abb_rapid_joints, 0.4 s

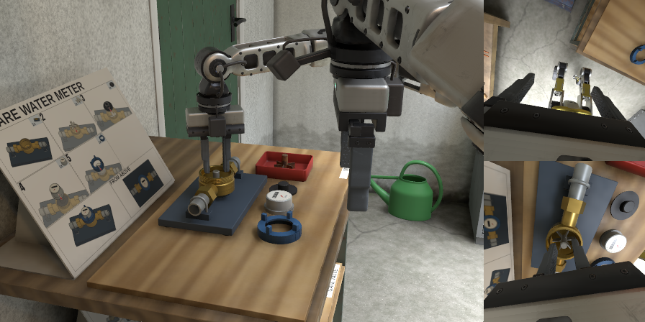R joints 104 44 -108 71 -78 85 -81, 541 -311 97, 0 0 -100, -96 -27 0, 29. L joints 131 42 -94 116 128 -98 76, 313 136 272, 0 0 -100, 0 -100 0, 110. Torso joints 324. Base. Camera 377 730 526, 10 -92 -37, -99 -10 -1
T_ROB_R: MoveAbsJ [103.9,44.0,-108.3,71.2,-77.6,85.1,-80.7], vmax, fine, tool0;
T_ROB_R: g_MoveTo 28.9;
T_ROB_L: MoveAbsJ [130.8,42.2,-93.6,116.3,127.8,-97.8,75.7], vmax, fine, tool0;
T_ROB_L: g_MoveTo 110.0;
Set_torso [323.7];
Set_base [0.0,0.0,0.0];

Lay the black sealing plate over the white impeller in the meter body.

T_ROB_R: MoveAbsJ [109.3,56.7,-109.0,87.2,-79.2,87.8,-77.4], vmax, fine, tool0;
T_ROB_R: g_MoveTo 43.8;
Set_base [-0.2,0.0,0.0];
